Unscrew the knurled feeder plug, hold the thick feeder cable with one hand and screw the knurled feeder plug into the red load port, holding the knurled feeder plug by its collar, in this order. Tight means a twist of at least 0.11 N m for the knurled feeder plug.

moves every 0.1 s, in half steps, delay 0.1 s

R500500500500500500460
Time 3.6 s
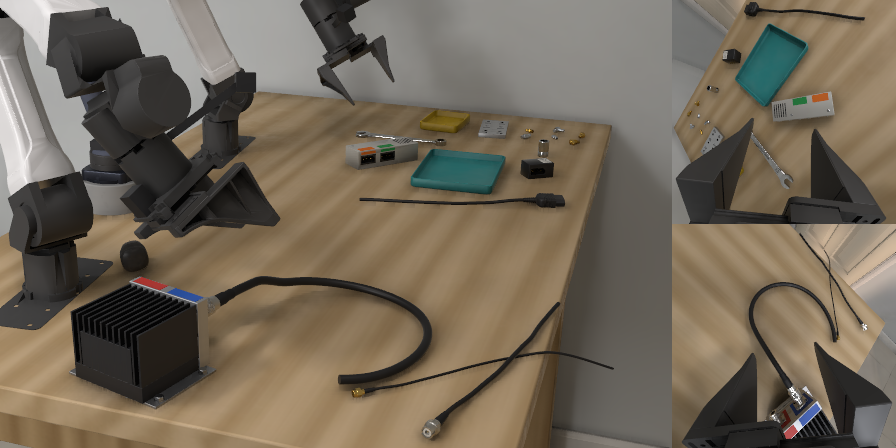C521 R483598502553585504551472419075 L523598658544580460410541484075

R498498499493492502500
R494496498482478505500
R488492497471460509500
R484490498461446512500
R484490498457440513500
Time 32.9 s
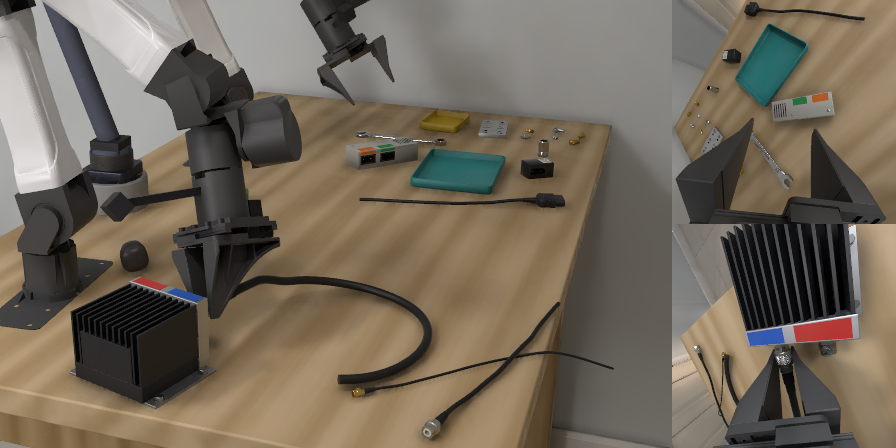C521 R468613484483594470417503556019 L523598658544580460410541484075

R483484502557500594500
R486484498543500572500
R488488497522498541500
hold
hold
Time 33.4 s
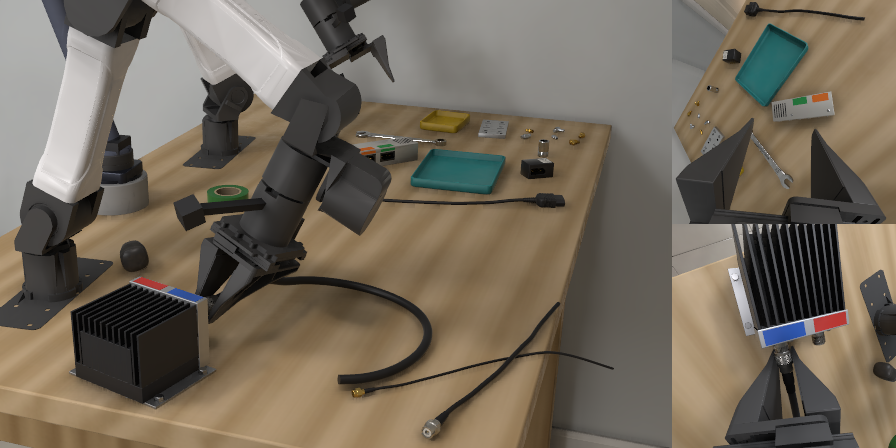C521 R467611485448585493425458552019 L523598658544580460410541484075

R496498493498498501517
hold
R498498493
hold
R498498493497496497500
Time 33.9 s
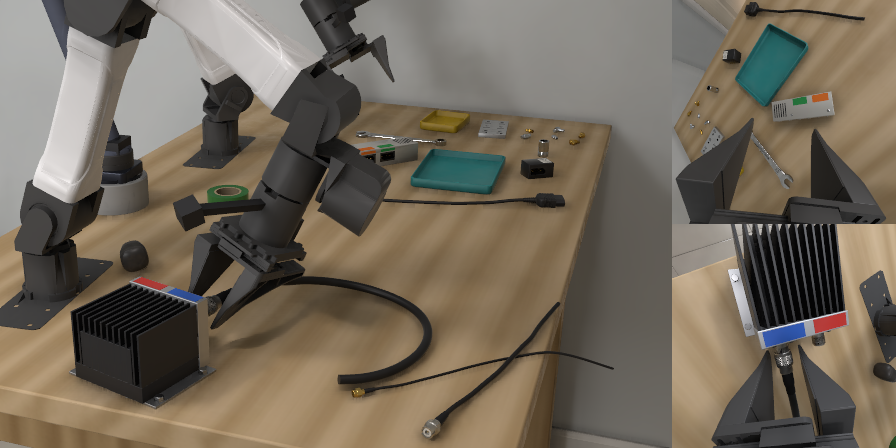C521 R467612485448585493425458552036 L523598658544580460410541484075

R500502492479496471500
R502506492460498441500
R506504493444498416500
R510504494435496404500
R508504494430496400500
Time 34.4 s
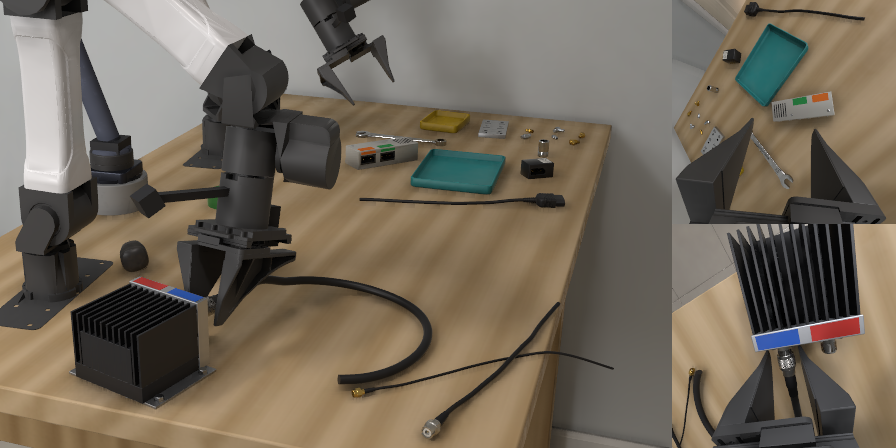C521 R468613483496591459418521553036 L523598658544580460410541484075

R505502495433498403500
R502500499439498411500
R499498502448498426479
R493498502468500456500
R489498501486500484500
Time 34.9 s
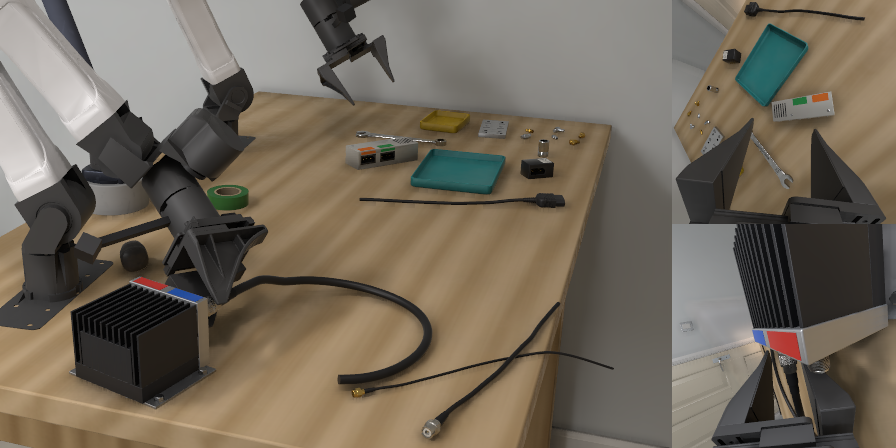C521 R470614483548547426455586526019 L523598658544580460410541484075

R494492498495502495500
R492494498499504504493
R490498497514504531500
R488498497534504559504
R486500498554504583500
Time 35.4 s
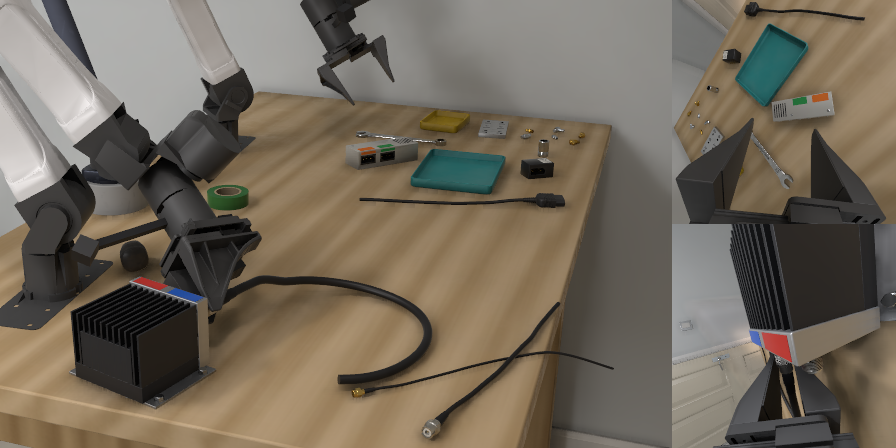C521 R470614483538562432443574536019 L523598658544580460410541484075

R483498502563504596500
R482494504565502603500
R482488504565502605500
R483484502558502599500
R485484502551500586517
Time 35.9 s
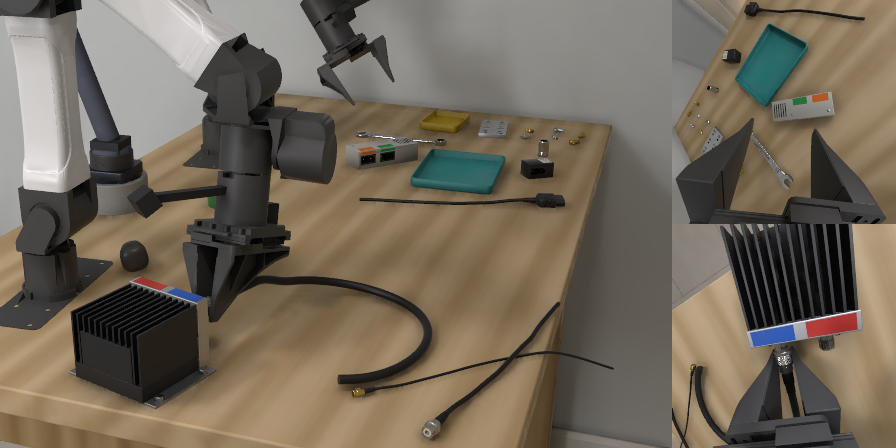C521 R468613484468593480418484555019 L523598658544580460410541484075

R488486499531498554500
hold
hold
R505502495495500495500
R508506494479500469500
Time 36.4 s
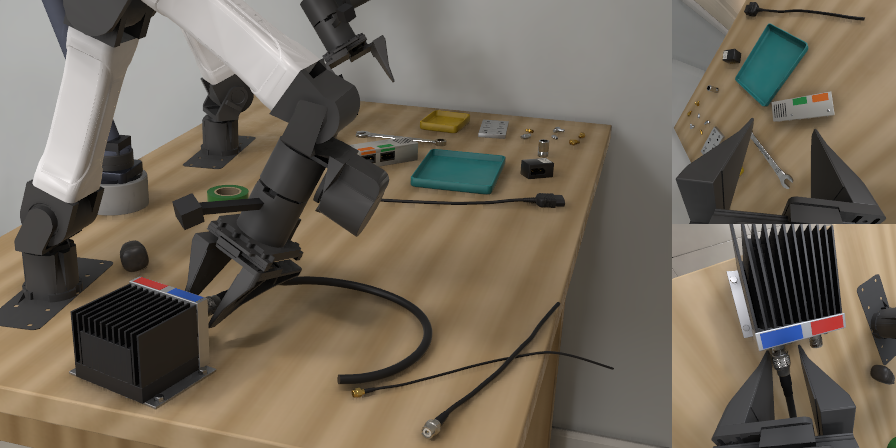C521 R466612485449585491424460551036 L523598658544580460410541484075

R506508491461500439500
R506504493443498414500
R510502492435496404500
R508504494432496399500
R504502495433496403500
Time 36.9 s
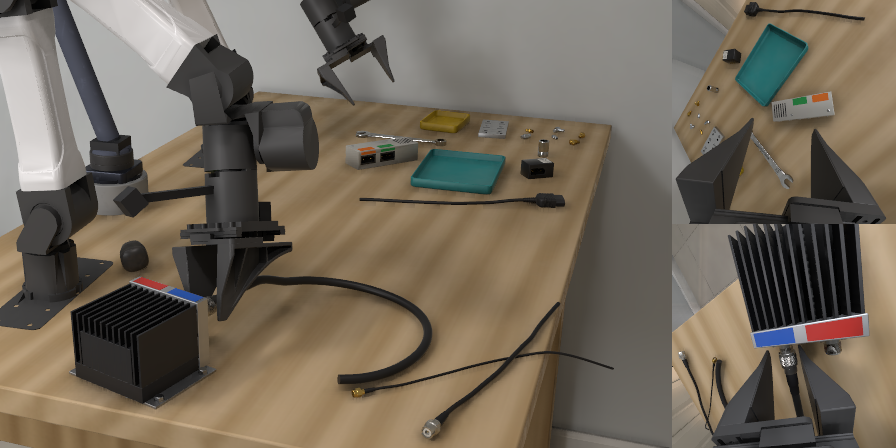C521 R469613483512585448423541549036 L523598658544580460410541484075

R502500501439498413500
R499498502448498426479
R495498503467500454500
hold
R492492500495504496493
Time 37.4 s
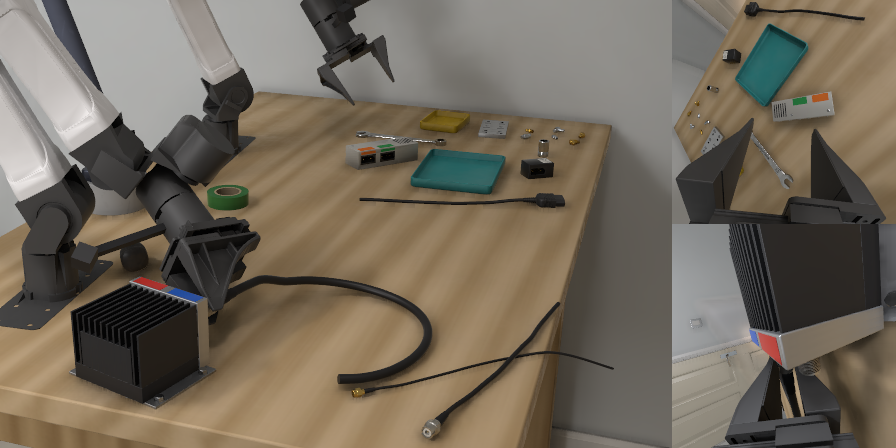C521 R471614483549546426457587525019 L523598658544580460410541484075

R490492499499504504500
R488496499515504529500
R484496498532504558504
R482496499550506584500
R479494501561506597500
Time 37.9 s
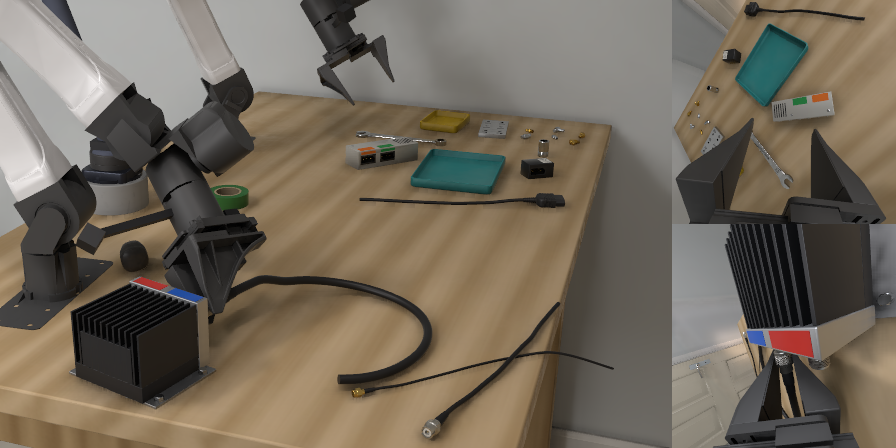C521 R470614483529574440433561543019 L523598658544580460410541484075

R479490502565504605500
R479484502563502604500
R479480501558500601500
R482480499549500586517
R486482496530498556500
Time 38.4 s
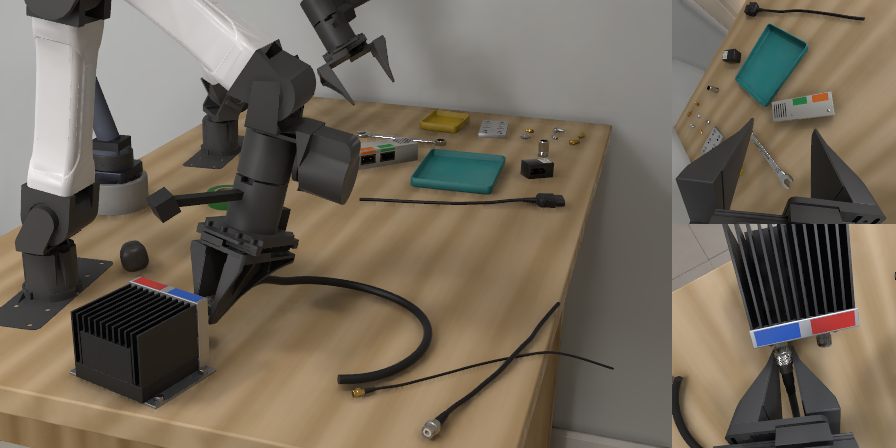C521 R468613485457590488421469554023 L523598658544580460410541484075

hold
hold
R504500495495500495500
R506506493477498469500
R506508493459498439500
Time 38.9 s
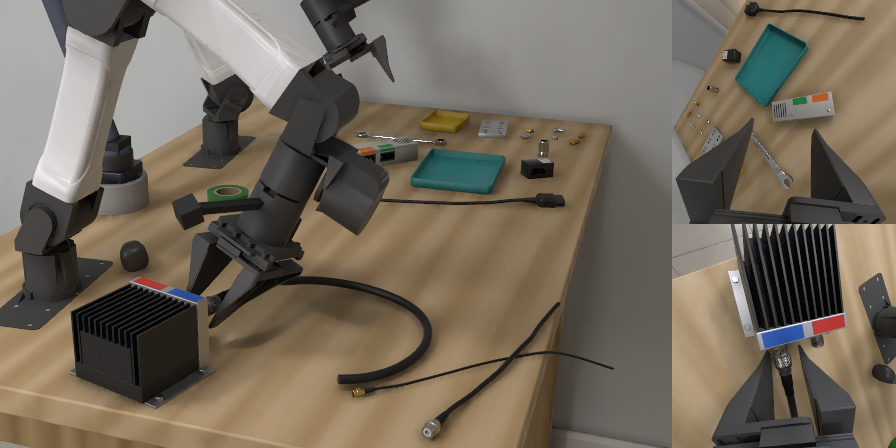C521 R467612484453587488422465553036 L523598658544580460410541484075

R506506493443498414500
R510504492435498404500
R508504494432496401500
R505500495433496403500
R502498499439496411500
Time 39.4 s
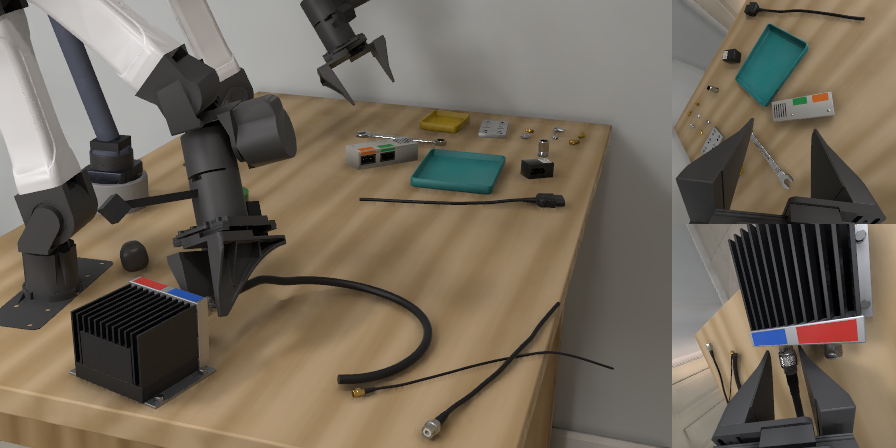C521 R470613482532570436436566539036 L523598658544580460410541484075

R499498502446498423479
R493498502467500454500
hold
R494492498495504495493
R492492498499504504500
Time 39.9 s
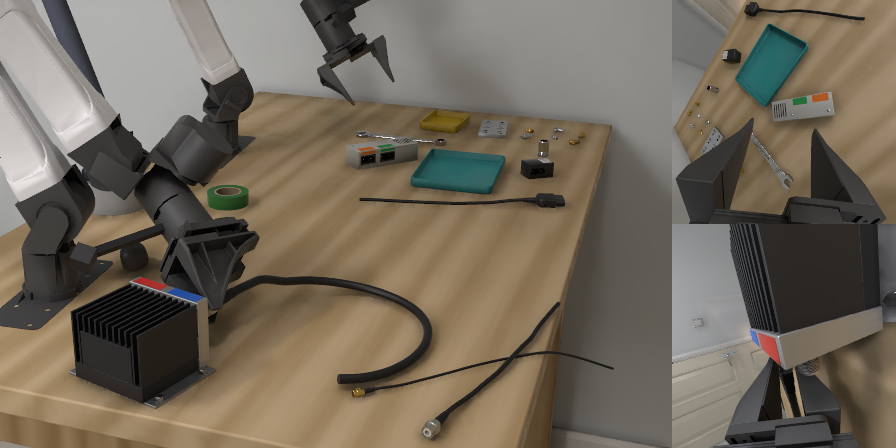C521 R471614483549546426457587525019 L523598658544580460410541484075

R488496497515504529500
R486498496534504557500
R484498500552506583500
R483496502561504597500
R481492503565504605500
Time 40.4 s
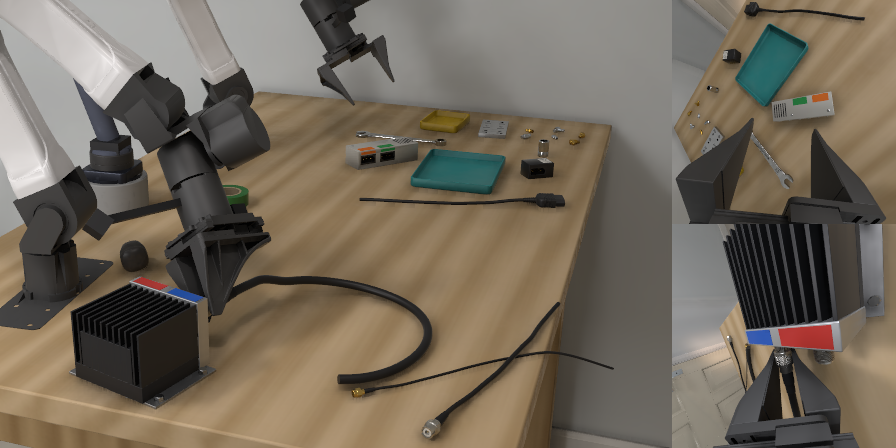C521 R469614483515585449425543549019 L523598658544580460410541484075

R479486502565504605500
R479484502558502599500
R481482501549500586500
R486486498530500556500
hold
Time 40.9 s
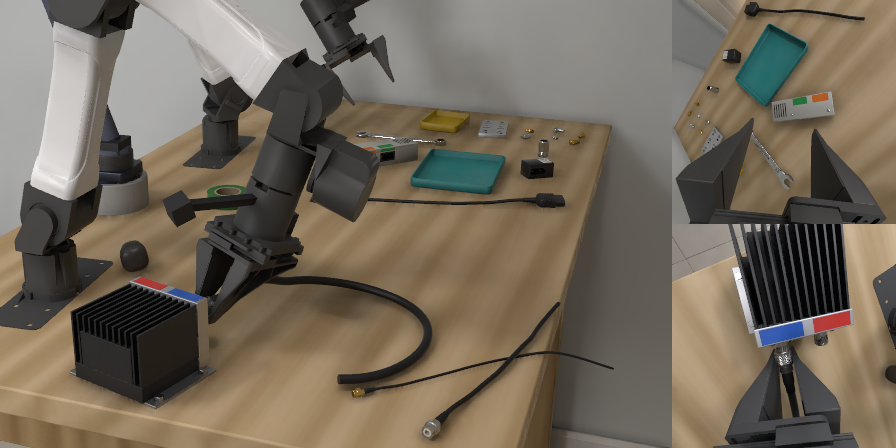C521 R467612485450586492424461552019 L523598658544580460410541484075

hold
hold
R496496493497498503517
hold
hold
hold
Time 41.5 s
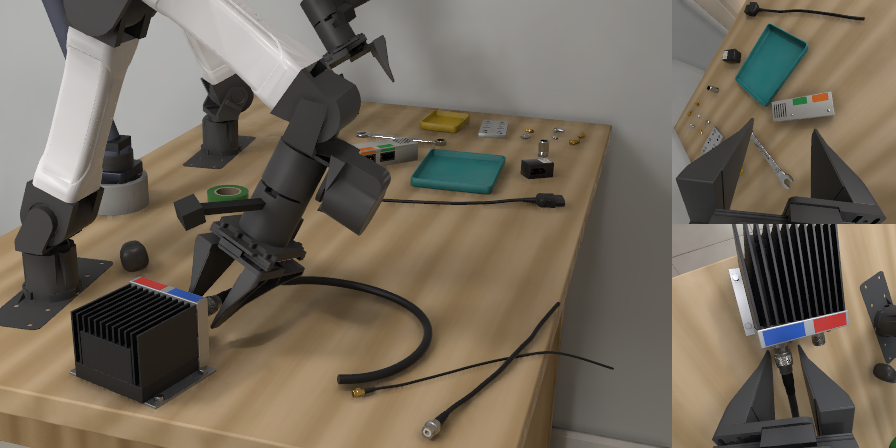C521 R467611485448585492425458551036 L523598658544580460410541484075

R499502496489498487500
R500504494470498457500
R502506492452498427500
R508504492440498409500
R510504492434496401500
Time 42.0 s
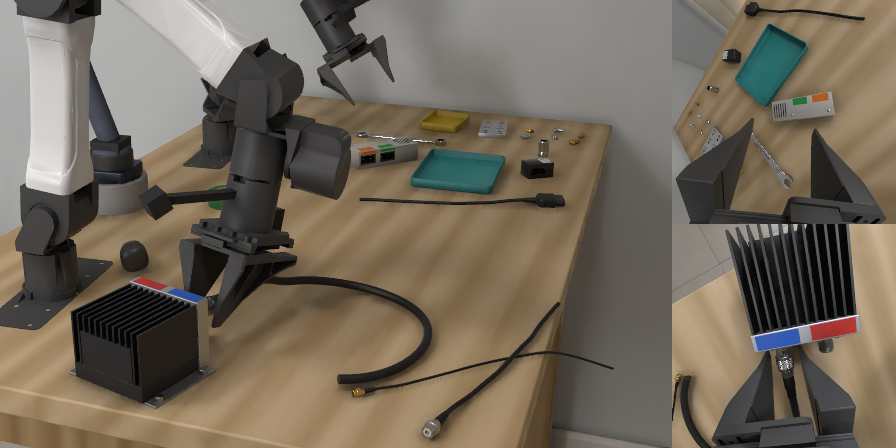C521 R468613483496591460418520554036 L523598658544580460410541484075

R505502495430496400500
R502500499434498407500
R502498501442498416500
R497496503459498439479
R491498504477500469500
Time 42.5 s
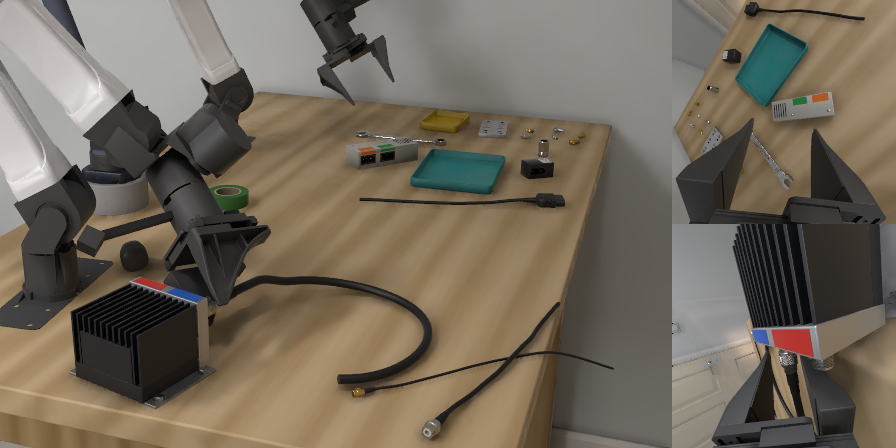C521 R470614483548547426455586525019 L523598658544580460410541484075

hold
hold
R492496498506504514500
R490498497525504544493
R486498496545504572504
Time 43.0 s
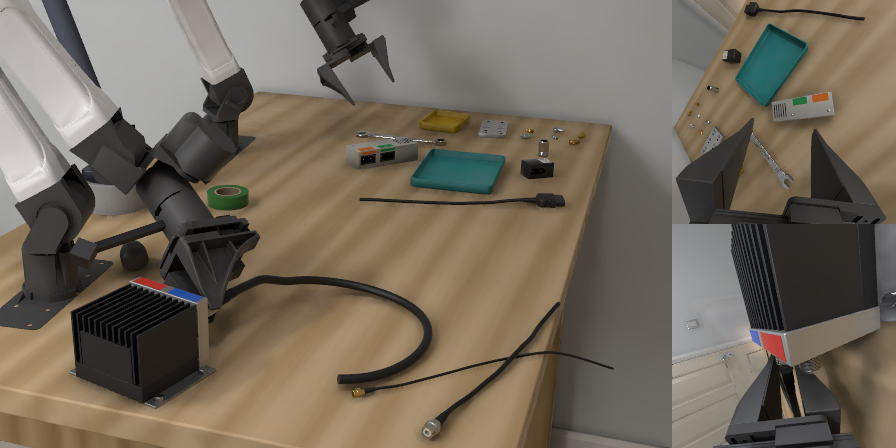C521 R470613483543557429448579532019 L523598658544580460410541484075

R485498500558504591500
R482494504564504600500
R481490503566504607500
R481486503563502604500
R481484503557502594500
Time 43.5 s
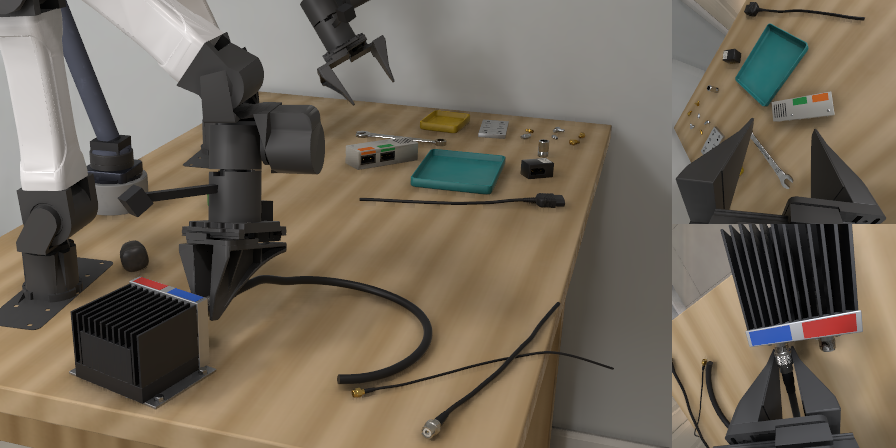C521 R468613484476594475417493556019 L523598658544580460410541484075

R484486500541500571517
R486490498522500541500
hold
hold
R505504495488498482500
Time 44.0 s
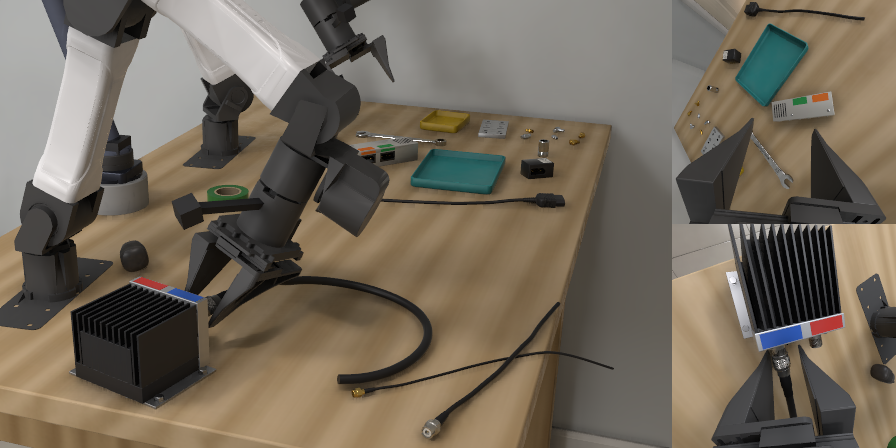C521 R466611485447584492425458551036 L523598658544580460410541484075

R508508494469498454500
R506508493450498426500
R508506494438496406500
R508504494434496401500
R506502493430496398500
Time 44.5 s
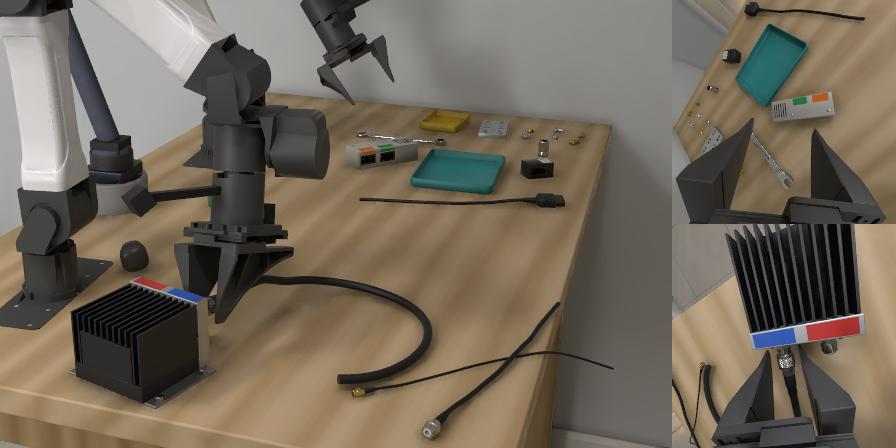C521 R469613483512585448423541549036 L523598658544580460410541484075

R505500497435496405500
R502500501442498418500
R497498503458500441479
R491500504479500471500
hold
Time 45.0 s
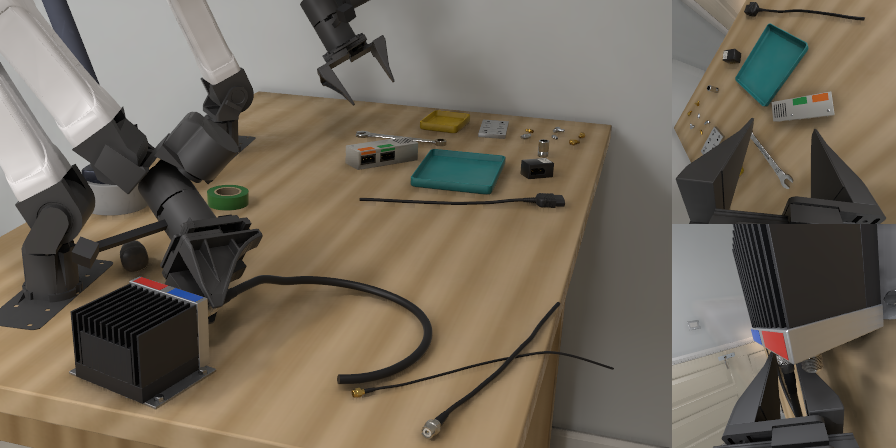C521 R470614483549546426457587525019 L523598658544580460410541484075

R492494500497502497493
R490496497506504514500
R486498496525504546500
R484500498544504574500
R484500500558504592500
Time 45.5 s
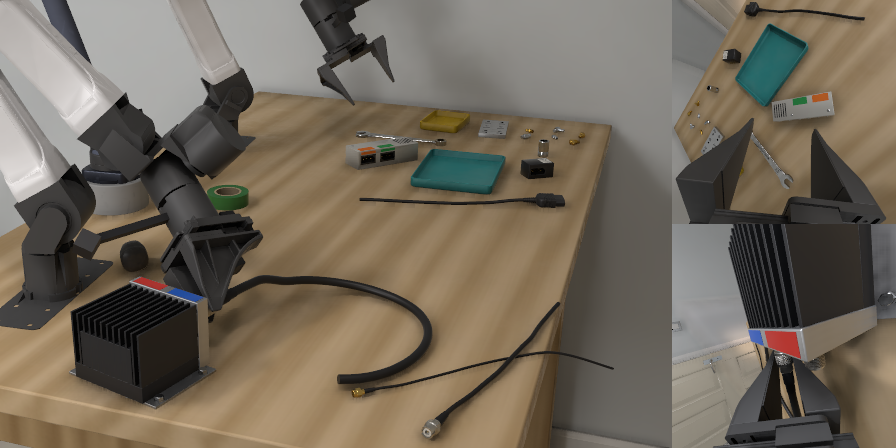C521 R470614483535568436438568539019 L523598658544580460410541484075

R481496501563504602500
R481492503566504607500
R479486502563502604500
R481484503557500596500
R483486502543500572517
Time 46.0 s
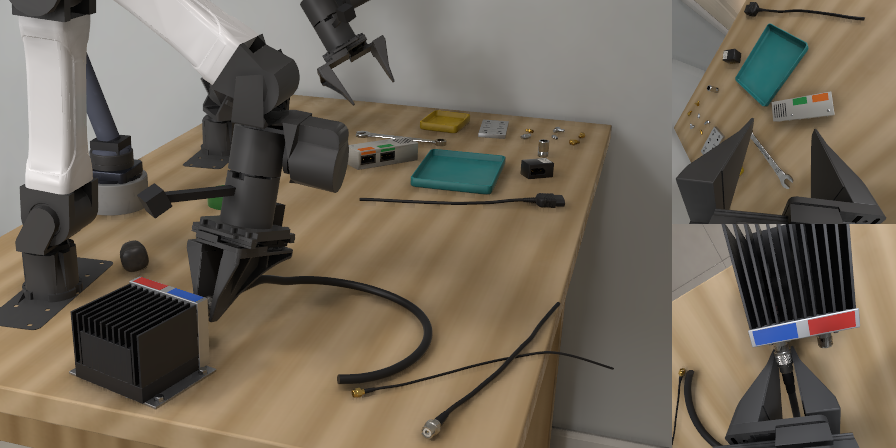C521 R468613485462591484420476555019 L523598658544580460410541484075

R486488498521498539500
hold
R501500496499500502500
R506506493488500482500
R506508493469498454500
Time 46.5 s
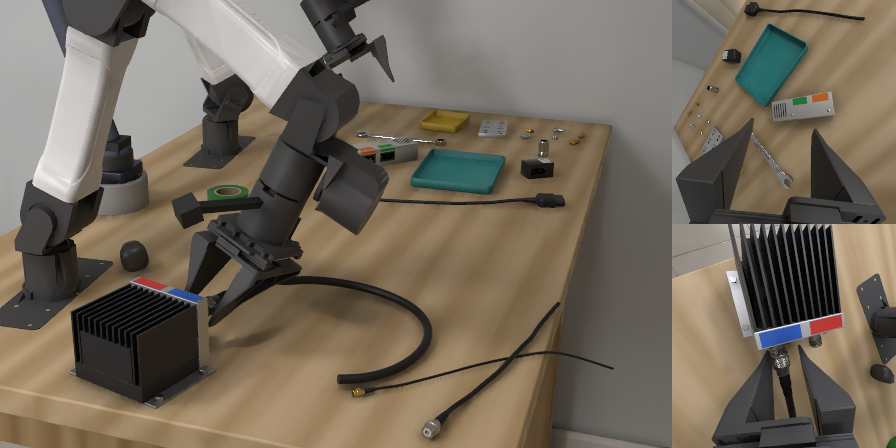C521 R466612485453588489422465553036 L523598658544580460410541484075

R506506493452498427500
R510504492438496408500
R510504492432496401500
R505504495430498398500
R504500499435498405500
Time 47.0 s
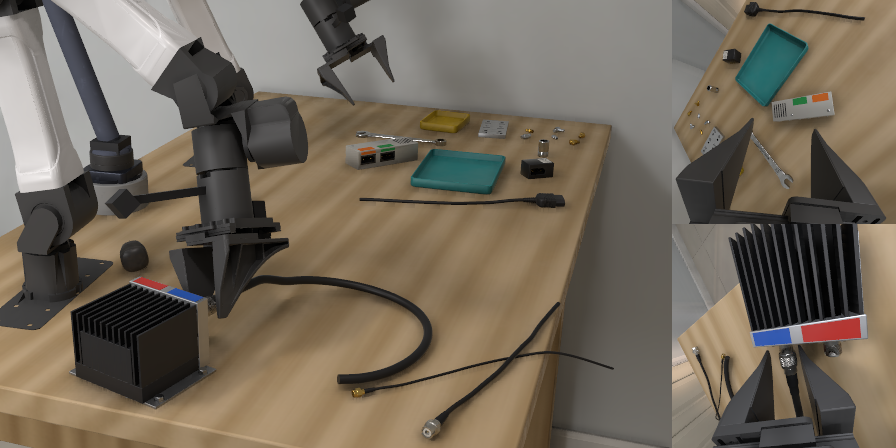C521 R469613483519581444427550546036 L523598658544580460410541484075

R504498501440498415500
R497496503458498441479
R491498502479500469500
hold
hold
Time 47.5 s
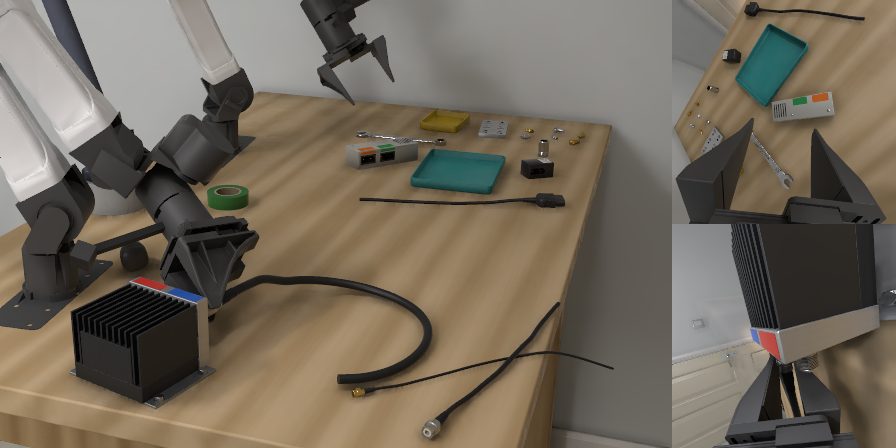C521 R470613483549545425457587525019 L523598658544580460410541484075

R495496496508502515493
R491500495525504544500
R490500497545504572504
R486500498560504591500
R483498502566504601500
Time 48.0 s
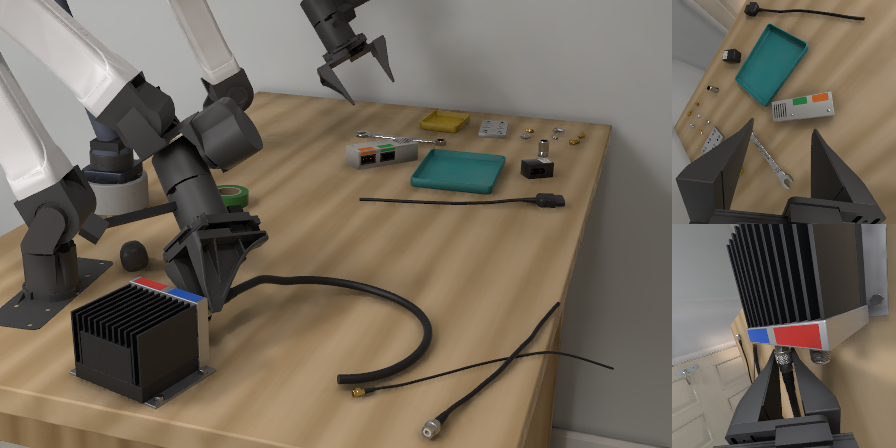C521 R469614483522579443429553546019 L523598658544580460410541484075

R482494504569504606500
R481488503562502600500
R481486501557500594500
R484486500543500572500
R486490498522500541500
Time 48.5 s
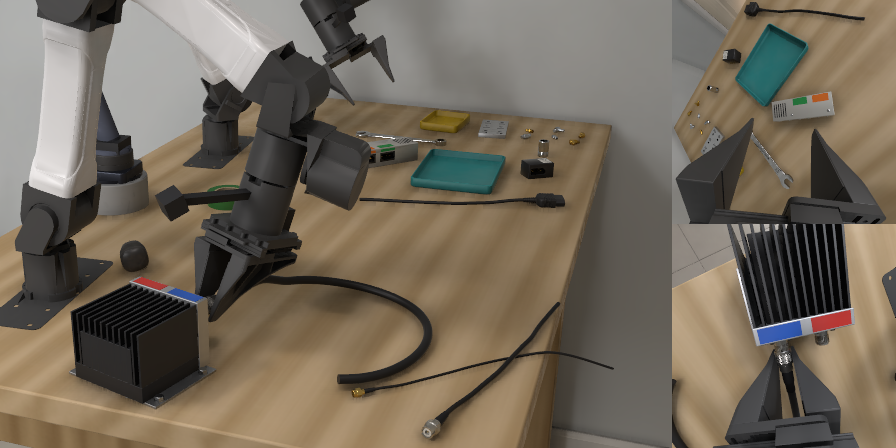C521 R468612485451587492424461552019 L523598658544580460410541484075

hold
R491496495500498506500
hold
R495498495499498504517
hold
R493500494
